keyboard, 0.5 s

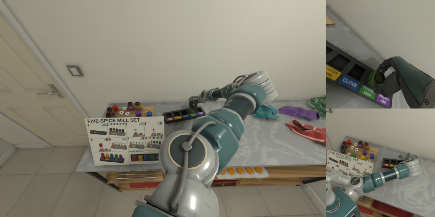R 240 622 639, -2 100 0, -21 0 98, 41, tips 15 17 124, 24 73 125, 7 73 125, -10 43 56, -22 42 51. Base. Head -70 45. Camera 707, 0 71 71, 100 0 0

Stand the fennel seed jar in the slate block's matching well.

> a3 r23 z15 thumb 0 -8 0 index 0 9 0 middle 0 9 0 ring 0 0 3 little 1 -3 3
